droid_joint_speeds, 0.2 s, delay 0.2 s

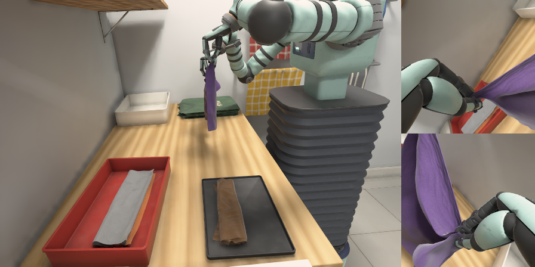R joints 35 21 -19 128 72 -119 73, 436 -73 1062, 7 24 -97, 92 35 15, 0, tips 10 29 106, 18 40 105, 3 42 106. L joints 84 47 -58 127 103 -136 129, 435 84 1146, 14 16 -98, -99 10 -12, 0, tips 14 -33 105, 16 -42 105, 3 -36 105. Torso joints 312. Base. Camera 493 907 1258, -1 -90 -43, -100 3 -5

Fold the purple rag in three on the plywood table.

[-0.12, -0.15, 0.06, -0.31, 0.11, 0.33, -0.13, 0.99, 0.000, 0.000, 0.000, 0.000, 0.000, 0.000, 0.000, 0.000, 0.000, 0.31, -0.11, -0.18, -0.18, 0.29, -0.11, 0.06, 1.00, 0.000, 0.000, 0.000, 0.000, 0.000, 0.000, 0.000, 0.000, 0.000, 0.000, 0.000, 0.000, 0.00]
